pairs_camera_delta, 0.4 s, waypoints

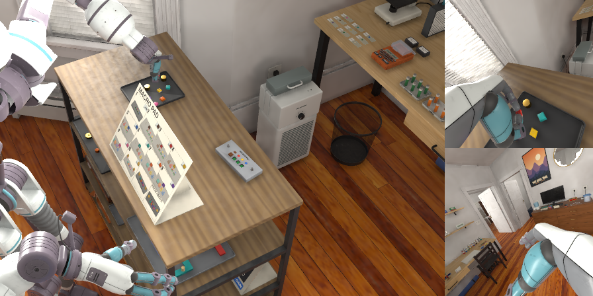R -168 268 1339, 59 -2 81, 69 53 -49, 119, tips 21 -14 152, 30 130 154, 6 130 155. L -277 -299 2444, 0 71 71, 2 71 -71, 1, tips 24 -41 133, 27 -71 136, 9 -54 82. Base. Camera 1702, 2 -66 -75

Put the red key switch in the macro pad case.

R: position x=+1 y=+1 z=+1 rotation rx=+0.0 ry=-0.1 rz=+0.0 thumb thumb_x=+0 thumb_y=+0 thumb_z=+0 | L: position x=+71 y=+26 z=-57 rotation rx=-3.6 ry=+13.4 rz=-3.2 grip=-1 thumb thumb_x=+1 thumb_y=-4 thumb_z=-1 index index_x=+1 index_y=+3 index_z=-2 middle middle_x=+0 middle_y=+0 middle_z=+0 | base forward=+0 left=+0 turn_left=+0.0
